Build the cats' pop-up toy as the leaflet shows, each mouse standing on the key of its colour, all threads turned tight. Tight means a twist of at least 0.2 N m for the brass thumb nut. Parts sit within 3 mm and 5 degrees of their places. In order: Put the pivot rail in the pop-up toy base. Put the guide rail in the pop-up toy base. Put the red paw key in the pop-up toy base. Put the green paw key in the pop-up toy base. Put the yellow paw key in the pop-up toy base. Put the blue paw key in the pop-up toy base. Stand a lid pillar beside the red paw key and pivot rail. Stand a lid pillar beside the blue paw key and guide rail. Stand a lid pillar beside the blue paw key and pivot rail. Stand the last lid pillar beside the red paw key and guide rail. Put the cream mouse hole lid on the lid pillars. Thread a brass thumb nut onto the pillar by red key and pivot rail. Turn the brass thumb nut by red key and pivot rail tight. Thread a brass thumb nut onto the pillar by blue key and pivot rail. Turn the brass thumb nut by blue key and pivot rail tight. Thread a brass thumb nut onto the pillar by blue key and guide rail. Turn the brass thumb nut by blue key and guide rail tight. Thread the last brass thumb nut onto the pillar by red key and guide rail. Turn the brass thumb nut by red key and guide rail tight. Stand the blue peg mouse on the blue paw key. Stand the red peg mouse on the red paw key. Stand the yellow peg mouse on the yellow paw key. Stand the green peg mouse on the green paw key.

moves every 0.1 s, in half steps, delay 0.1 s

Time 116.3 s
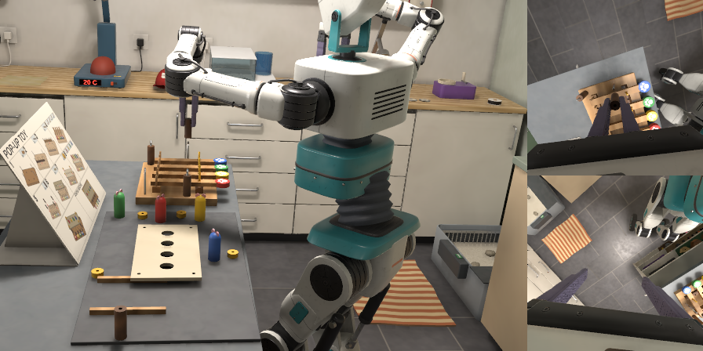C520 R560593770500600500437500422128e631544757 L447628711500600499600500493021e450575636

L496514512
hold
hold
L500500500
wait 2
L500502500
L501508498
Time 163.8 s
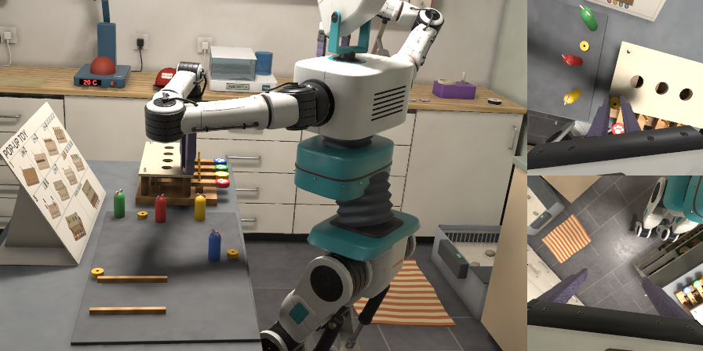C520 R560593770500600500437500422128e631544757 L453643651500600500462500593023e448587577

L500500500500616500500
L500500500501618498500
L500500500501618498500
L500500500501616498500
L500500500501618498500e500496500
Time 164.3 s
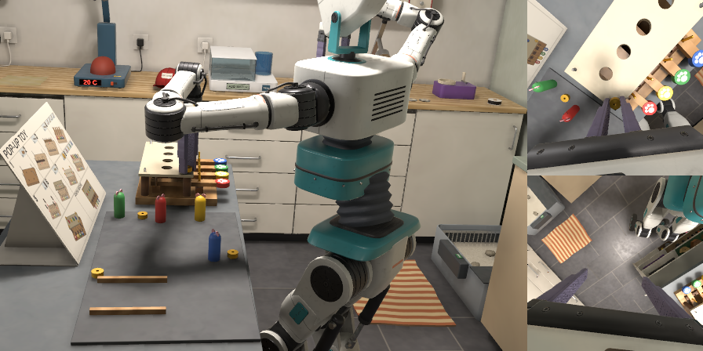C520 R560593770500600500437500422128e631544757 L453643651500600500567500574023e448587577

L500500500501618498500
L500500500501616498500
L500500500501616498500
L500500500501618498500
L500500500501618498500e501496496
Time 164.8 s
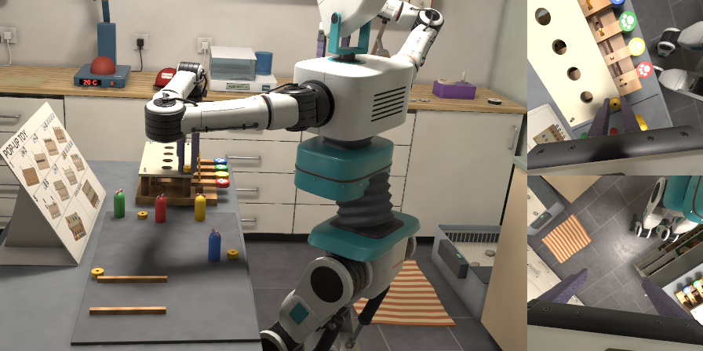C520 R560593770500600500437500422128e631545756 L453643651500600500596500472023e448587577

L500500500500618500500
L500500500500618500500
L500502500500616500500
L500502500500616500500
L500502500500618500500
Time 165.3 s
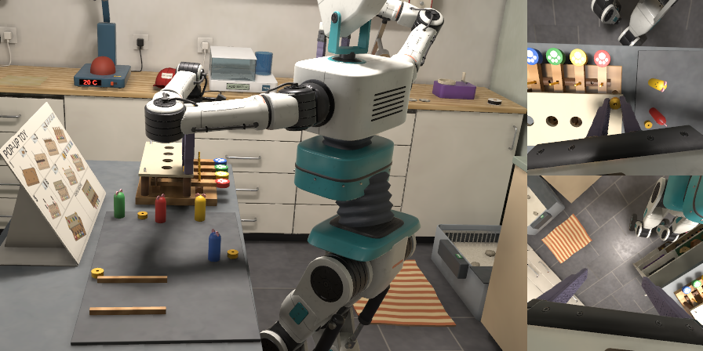C520 R560593770500600500437500422128e631544757 L454643651500600500517500401023e448587577

L500502500501618498500e501494496
L500502500501618498500
L500500500500618500500
L500500500500616500500
L500500500500608500500
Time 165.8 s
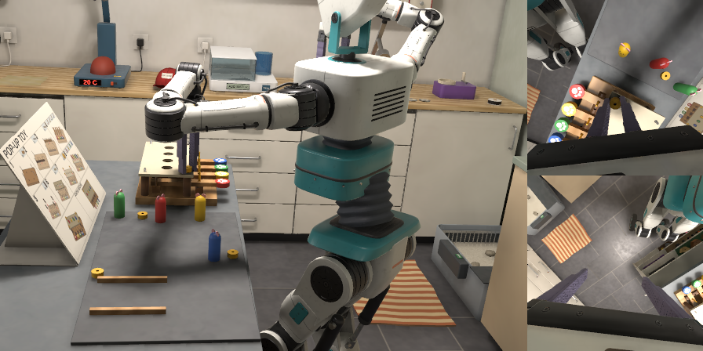C520 R560593770500600500437500422128e631544757 L453643651500600500418500443023e448587577

L500500500500568500500
L500500500500524500500
hold
hold
L500500500500500500512
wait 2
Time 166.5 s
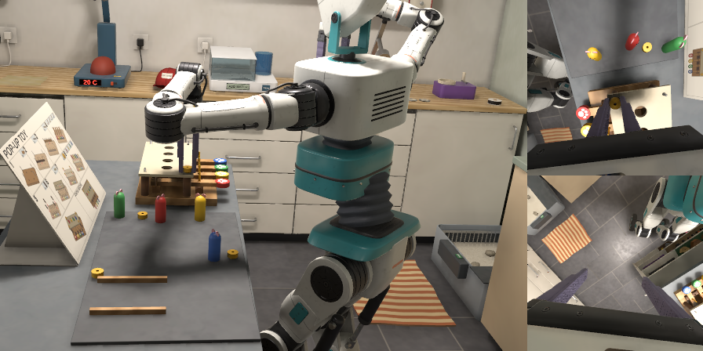C520 R560593770500600500437500422128e631544757 L453643651500600500400500491023e448587577

hold
hold
hold
L500500500500492500500
L500500500500450500500
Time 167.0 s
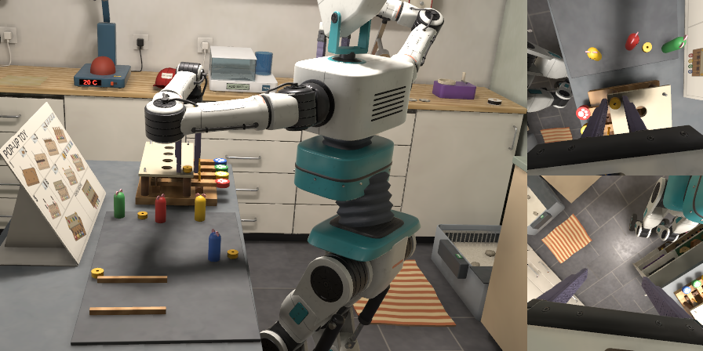C520 R560593770500600500437500422128e631544757 L453643651500600500400500491035e448587577

L500500500500406500500
L500500500500386500500e500492500
L500500500500382500500
L500500500500382500500
L500502500500384500500
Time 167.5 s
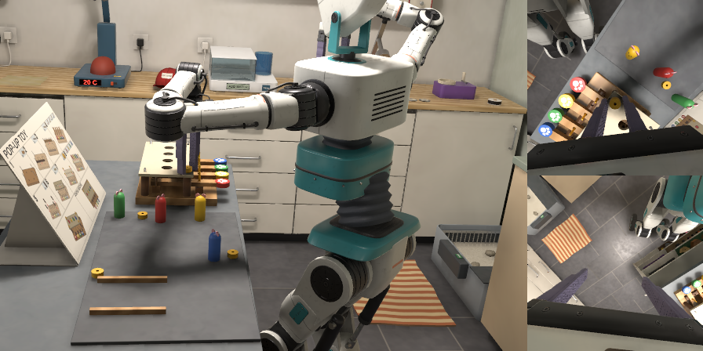C520 R560593770500600500437500422128e631544757 L453643651500600500448500415035e448586577

L500500500500384500500
L500500500500382500500
L500500500500382500500
L500500500500384500500e500492500
L502500501500384500500
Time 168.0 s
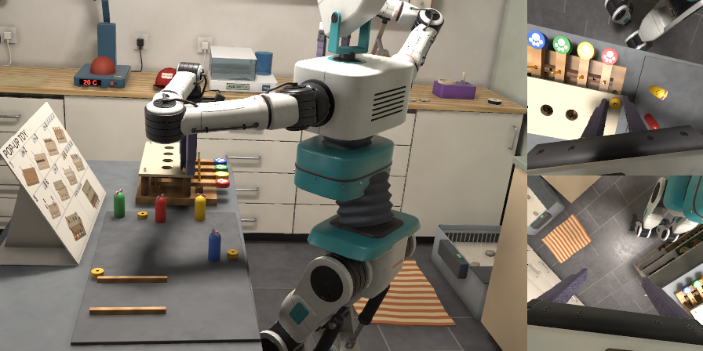C520 R560593770500600500437500422128e631544757 L453643651500600500554500416035e448587577

L500500500500382500500
L500500500500382500500
L499500502500384500500
L500500500500384500500
L500500500500382500500
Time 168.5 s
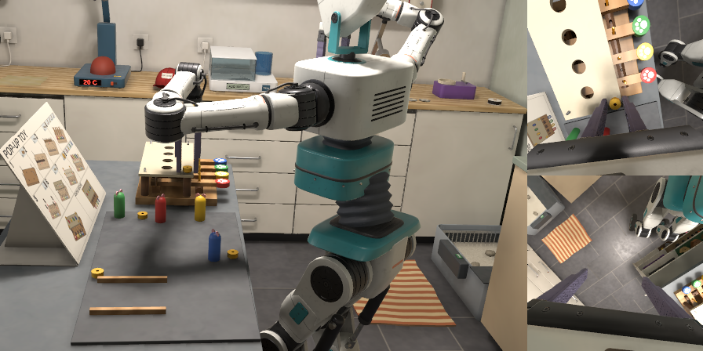C520 R560593770500600500437500422128e631544757 L454643651501600500599499512035e448587577

L500500500500382500500
L500500500499384502500e499494502
L500500500499384502500
L500500500500382500500
L500500500500382500500
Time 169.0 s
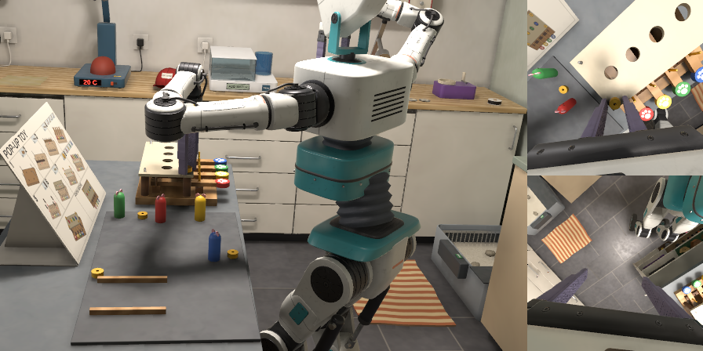C520 R560593770500600500437500422128e631545757 L454643651500600500532500595035e448587577

L500500500500384500500
L500500500500384500500
L500500500500382500500e500492500
L500500500500382500500
L500500500500392500500
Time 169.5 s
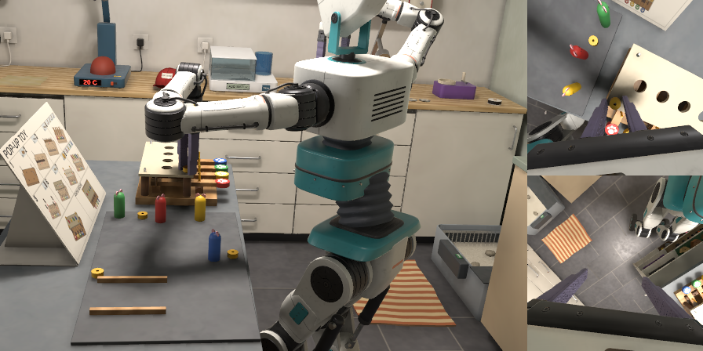C520 R560593770500600500437500422128e631544757 L453643651500600500429500570035e448586576

L500500500498434499500
L500500500498478499500
L500500500500496500500
hold
hold
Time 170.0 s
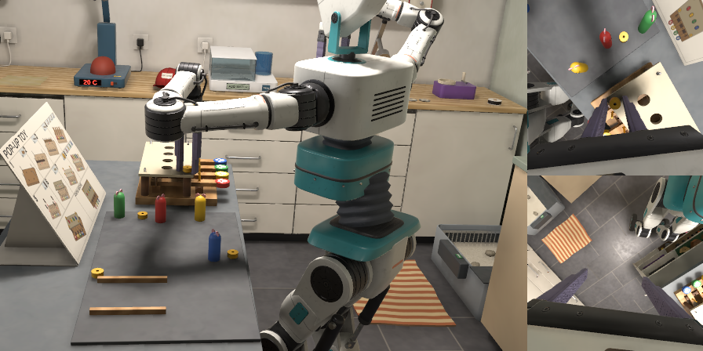C520 R560593770500600500437500422128e631544757 L453643651500600500406500535035e448586577

L500500500500500500465
hold
hold
hold
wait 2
L500500500500510500500
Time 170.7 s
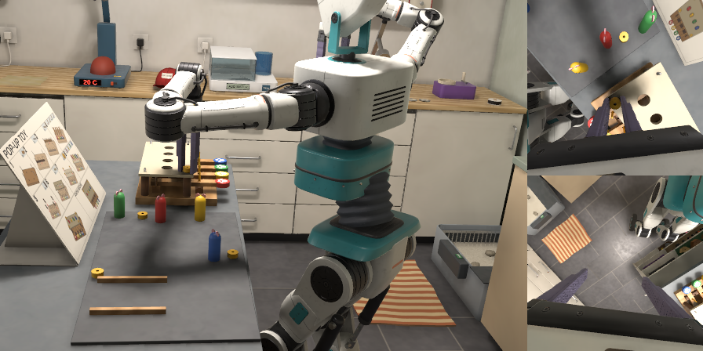C520 R560593770500600500437500422128e631544757 L453643651500600500406500535025e448586577

L500500500500550500500
L500500500500594500500
L500500500500614500500
L500500500500616500500
L500500500500616500500e500498500
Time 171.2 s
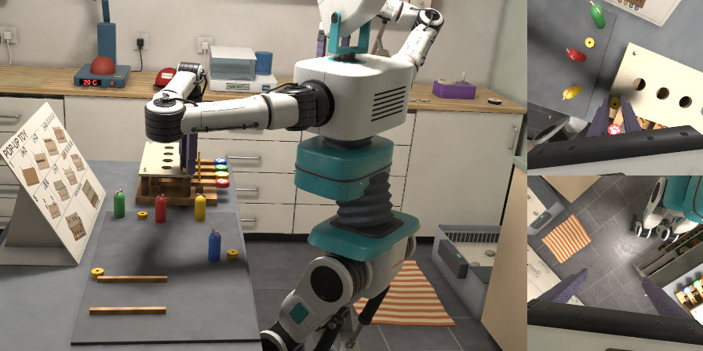C520 R560593770500600500437500422128e631544757 L453643651500600500452500588025e448587577

L500500500501618498500
L500500500501618498500
L500500500500618500500
L500500500502618501500e501494496
L500500500502616501500
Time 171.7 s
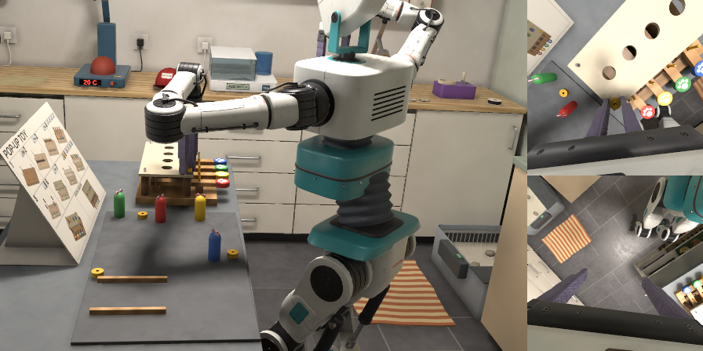C520 R560593770500600500437500422128e631544757 L453643651500600500559500581025e448587577

L500500500500616500500
L500500500500618500500
L500500500500618500500
L500500500500618500500
L500500500500618500500
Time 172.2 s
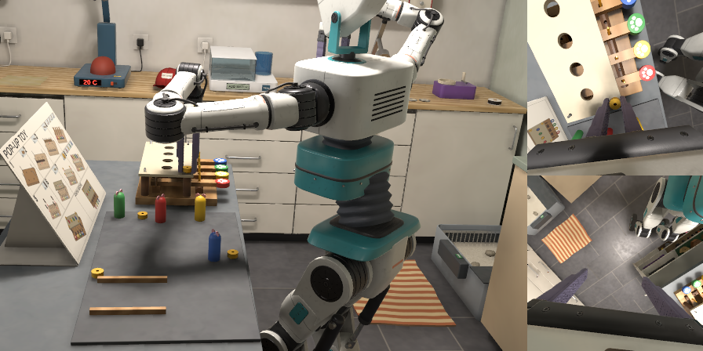C520 R560593770500600500437500422128e631544757 L453643651500600500598500483025e448587577

L500500500500616500500e500494500
L500500500500616500500
L500500500500618500500
L500500500500618500500
L500500500500618500500
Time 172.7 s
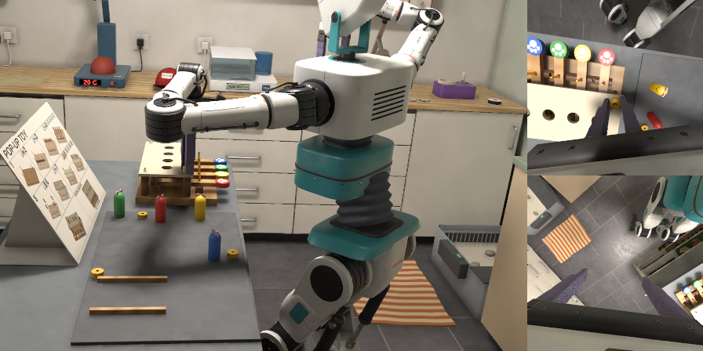C520 R560593770500600500437500422128e631544757 L453643651500600500527500404025e448587576

L500500500500616500500
L500500500500616500500e500496497
L500500500500618500500
L500500500500618500500
L500500500500618500500
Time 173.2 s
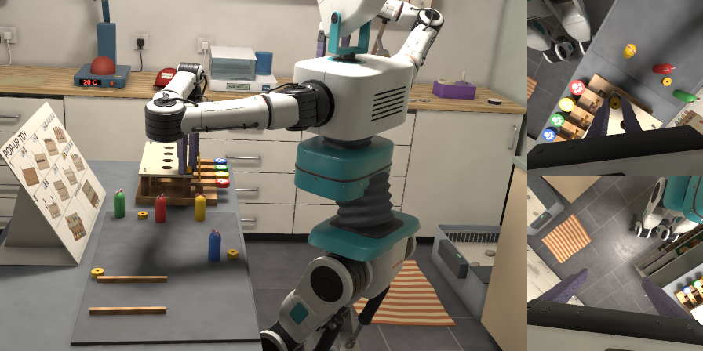C520 R560593770500600500437500422128e631545757 L453643651500600500425500434025e448587577

L500500500500608500500
L500500500500566500500
L500500500500524500500
hold
hold
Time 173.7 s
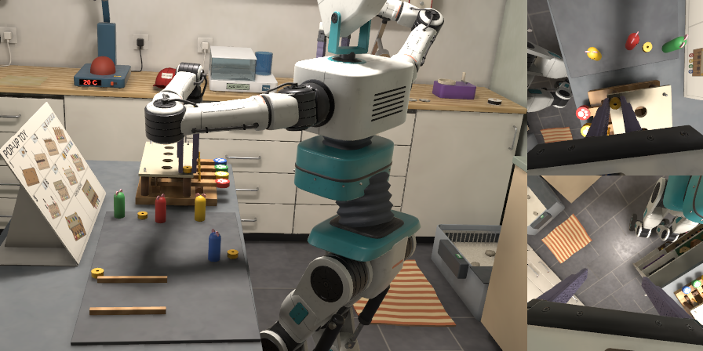C520 R560593770500600500437500422128e631544757 L453643651500600500400500492025e448587577

L500500500500500500510
hold
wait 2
L500500500500492500500
L500500500500450500500e500494500
L500500500500408500500
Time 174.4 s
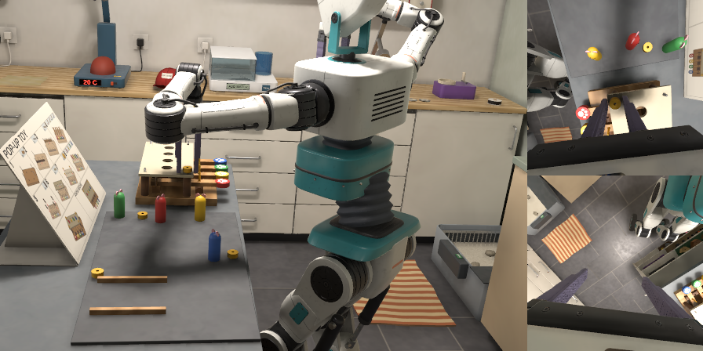C520 R560593770500600500437500422128e631544757 L453643651500600500401500489035e448587577

L500500500500390500500
L500500500500386500500
L500500500500386500500
L500500500500386500500e500496500
L500500500500386500500
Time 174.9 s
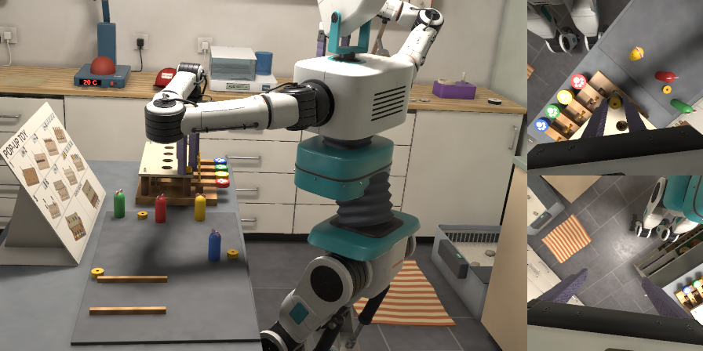C520 R560593770500600500437500422128e631544757 L453643651500600500455500411035e448587577

L500500500500384500500
L500500500500384500500
L502500501500386500500
L500500500500386500500e500498500
L500500500500386500500
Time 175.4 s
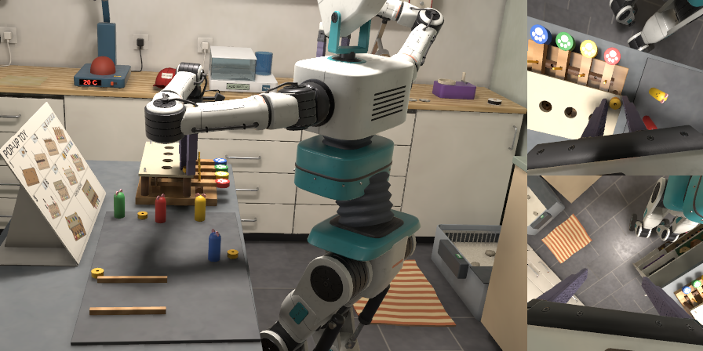C520 R560593770500600500437500422128e631544757 L454643651500600500559500419035e448587577

L500500500500386500500
L500500500500386500500
L500500500500386500500e500494500
L500500500500386500500
L500500500500386500500
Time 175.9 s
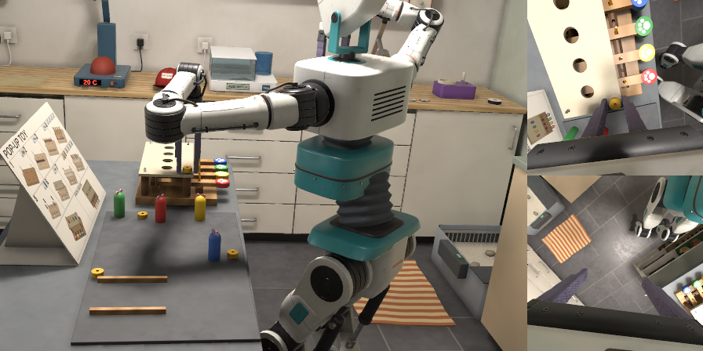C520 R560593770500600500437500422128e631544757 L454644651500600500599500515035e448587577

L500500500500386500500
L500500500500386500500
L500500500499392502500
L500500500499434502500
L500500500500478500500
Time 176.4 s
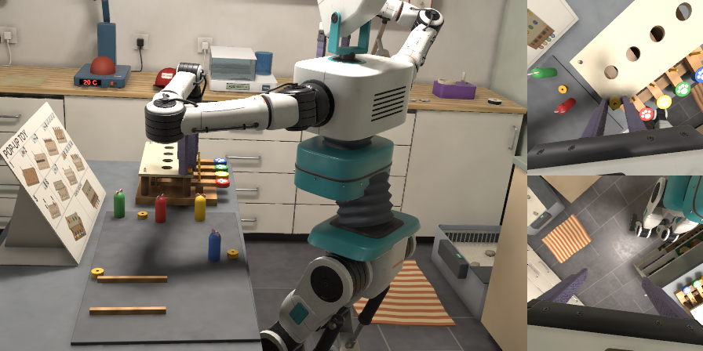C520 R560593770500600500437500422128e631544757 L454643651500600500533500594035e448587577

hold
hold
L500500500500500500465
hold
hold
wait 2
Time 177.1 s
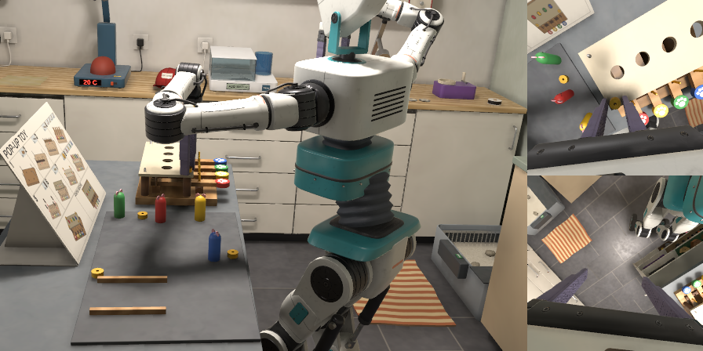C520 R560593770500600500437500422128e631544757 L453643651500600500524500597029e448587577

hold
L500500500500506500500
L500500500500530500500
L500500500500556500500e500494500
L500500500500568500500
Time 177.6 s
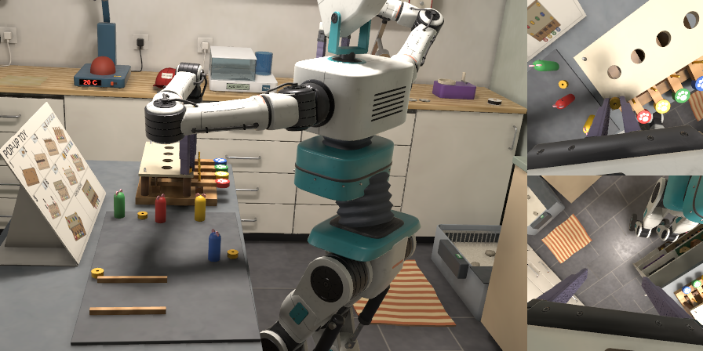C520 R560593770500600500437500422128e631544757 L453643651500600500539500592023e448587577

L500500500500570500500
L500500500500570500500
L500500500500570500500
L500500500500570500500
L500500500500568500500
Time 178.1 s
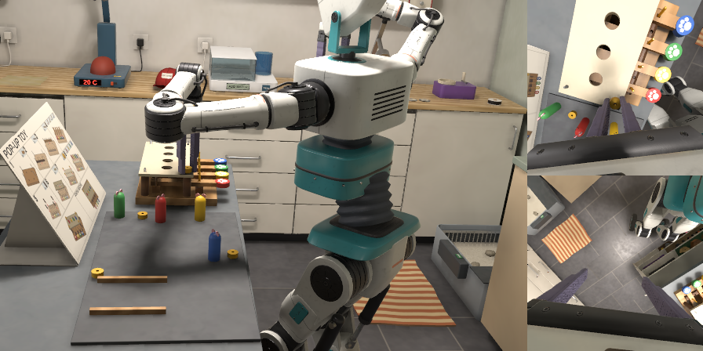C520 R560593770500600500437500422128e631544757 L453644651500600500588500548023e448587577

L500500500500550500500
L500500500500532500500
L500500500500524500500
L500500500500524500500
L500500500500524500500
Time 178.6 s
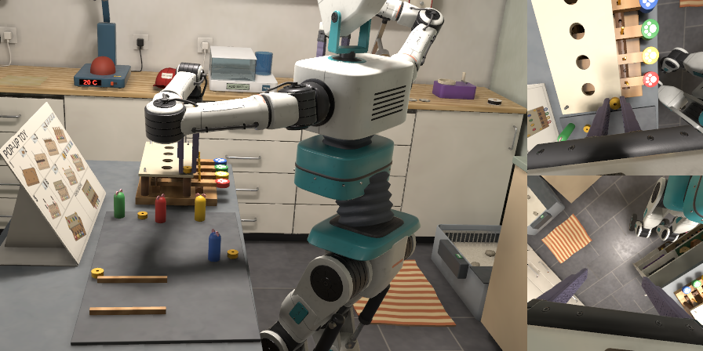C520 R560593770500600500437500422128e631544757 L453644651500600500599500511023e448587577

L500500500500526500500
L500500500500542500500e500492497
L500500500500560500500
L500500500500568500500
L500500500500570500500
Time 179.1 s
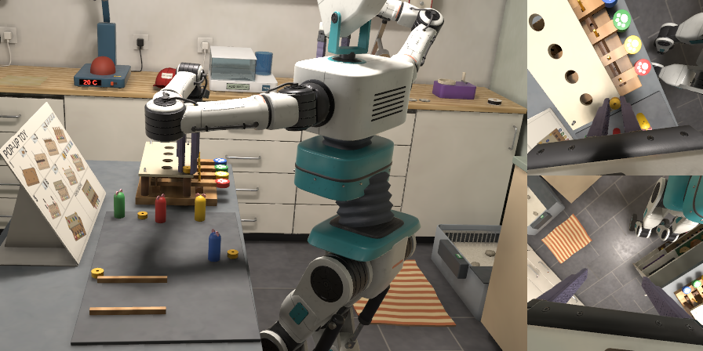C520 R560593770500600500437500422128e631544757 L453644651500600500595500469023e448586577

L500500500500570500500
L500500500501570498500
L500500500501570498500
L500500500500570500500
L500500500500570500500
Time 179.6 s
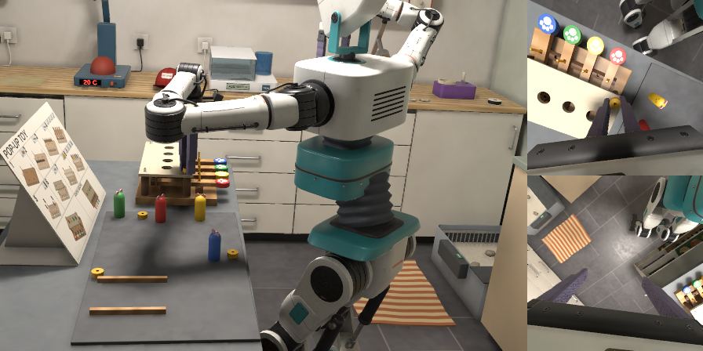C520 R560593770500600500437500422128e631544757 L453644651500600500556500417023e448587576

L500500500500572500500
L500500500500572500500
L500500500500488500500
hold
hold
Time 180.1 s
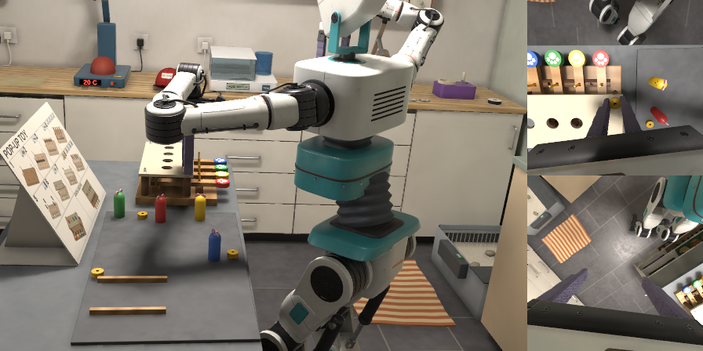C520 R560593770500600500437500422128e631544757 L453644651500600500529500404023e448588577

hold
hold
L500500500500514500500
L500500500500526500500
L500500500500522500500
hold
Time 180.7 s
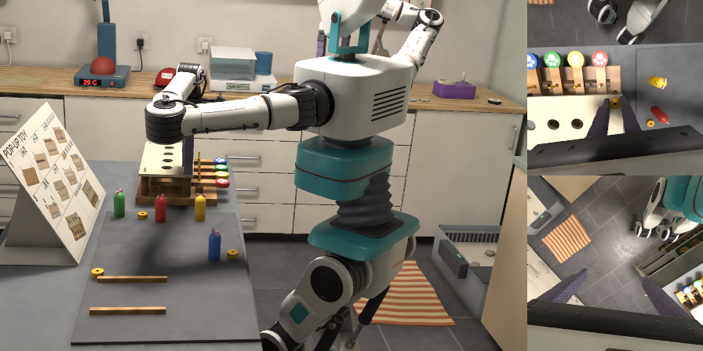C520 R560593770500600500437500422128e631544757 L453644651500600500520500402023e448588577

hold
L500500500500502500517
hold
hold
L500500500500502500500
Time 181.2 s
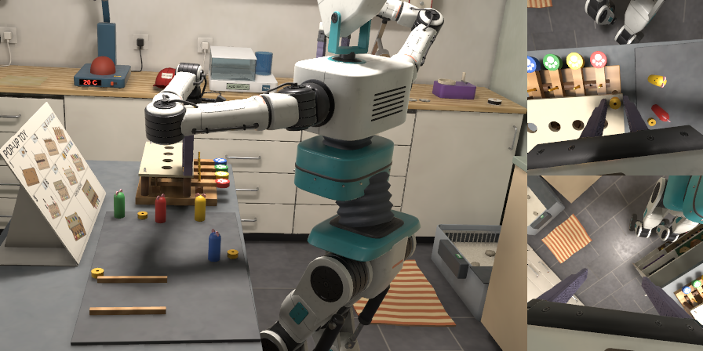C520 R560593770500600500437500422128e631544757 L453644651500600500518500402040e448588577

L500498500
L500484500
L498468499500496500500
L493460489500482500500
L484458478500464500500
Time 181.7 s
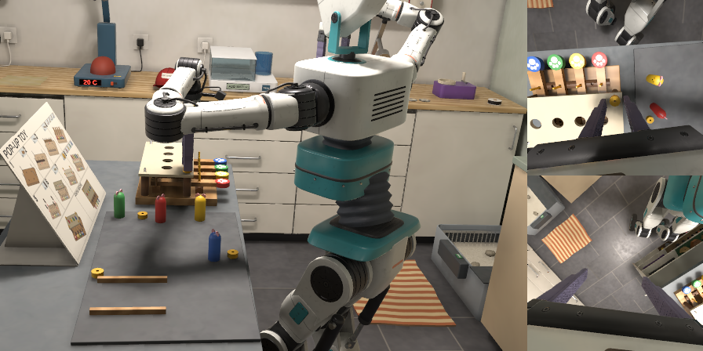C520 R560593770500600500437500422128e631544757 L453639650500600500520500402040e448587577

L473474466500440500500
L466496456500422500500
L461508449500408500500
L457512444500402500500
L457516444498400499500
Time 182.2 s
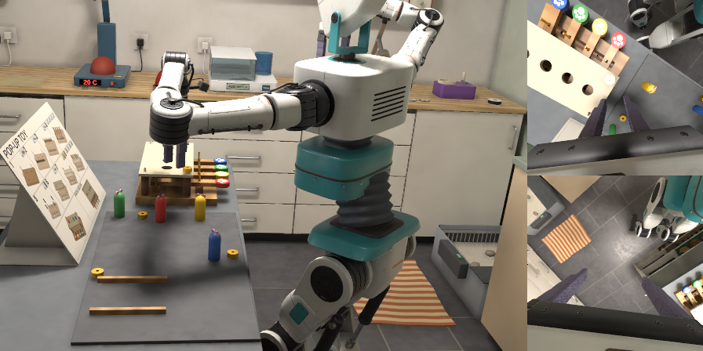C520 R560593770500600500437500422128e631544757 L444635639500600501578500438040e452585567

L457516444498398499500
L457516444499398502500
L458516443499402502500
L462516451499412502500
L471518460500428500500
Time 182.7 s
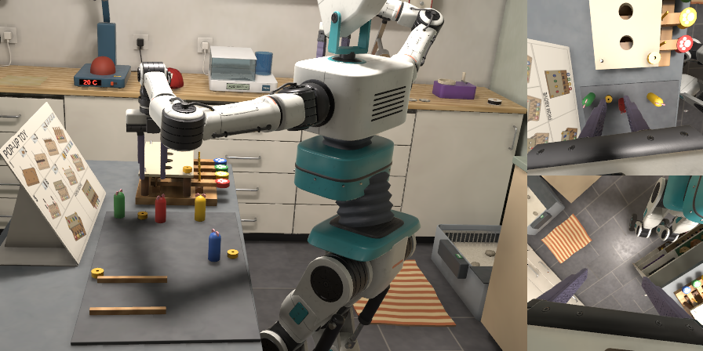C520 R560593770500600500437500422128e631544757 L433640624500600500596500528040e460584556

L479518471500450500500
L488516483499470502500
L495510494499486502500
L498504499
hold
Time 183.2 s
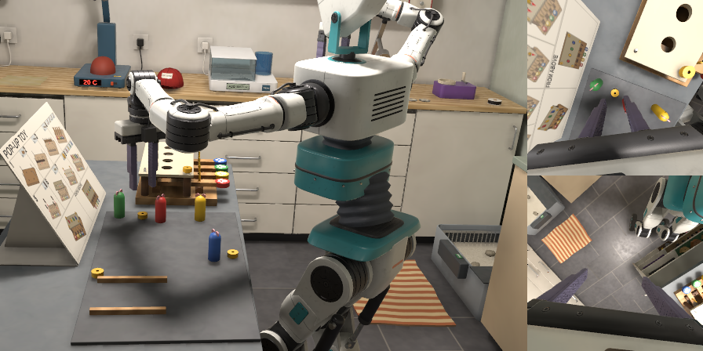C520 R560593770500600500437500422128e631544757 L429644618500600500581500559040e463583552

hold
hold
L500510500
L500526500
L500550500
L500568500
